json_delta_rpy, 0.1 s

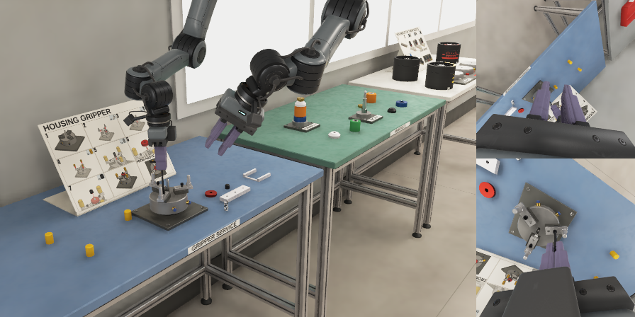R 423 -289 177, 1 0 -100, 94 33 1, 4. L 650 -18 346, 5 -57 -82, 32 -77 55, 22. Base. Camera 1638 402 727, -87 -33 -36, -35 94 -1

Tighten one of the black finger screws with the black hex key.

{"right": {"rotation": {"roll": -0.1, "pitch": 0.0, "yaw": 12.4}, "grip": 0.04}}
